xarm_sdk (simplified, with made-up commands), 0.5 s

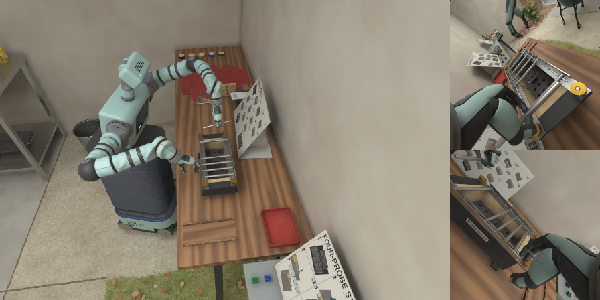R 490 -357 1048, 0 0 -100, 96 28 0, 33, tips 13 17 105, 20 62 105, 5 62 106. L 560 -32 1050, 3 16 -99, -35 93 14, 1, tips 15 -27 91, 16 -44 92, 6 -38 53. Base. Camera 777 -1143 2026, -11 69 -72, 99 16 0
right.set_servo_cartesian([489.7, -357.1, 1048.1, -179.8, -0.2, 106.5])
right.set_gripper_position(343)
right.move_thumb(12.8, 16.7, 104.8)
right.move_index(20.1, 61.7, 105.1)
right.move_middle(5.2, 62.1, 105.6)
left.set_servo_cartesian([560.2, -31.9, 1050.3, 172.1, 4.7, -160.1])
left.set_gripper_position(13)
left.move_thumb(15.3, -26.9, 90.9)
left.move_index(15.8, -43.9, 91.9)
left.move_middle(5.6, -37.7, 52.8)
base.move(0.0, 0.0, 0.0)

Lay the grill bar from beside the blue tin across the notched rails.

right.set_servo_cartesian([488.6, -354.3, 1049.6, -179.8, 0.0, 106.5])
right.set_gripper_position(339)
right.move_thumb(12.6, 16.7, 104.4)
right.move_index(19.7, 62.2, 105.1)
right.move_middle(5.0, 61.3, 105.1)
left.set_servo_cartesian([559.2, -29.0, 1051.3, 172.3, 4.7, -160.1])
left.set_gripper_position(0)
left.move_thumb(16.2, -33.5, 88.4)
left.move_index(17.8, -36.3, 87.1)
left.move_middle(5.5, -37.2, 53.1)
base.move(6.3, -54.2, -3.5)
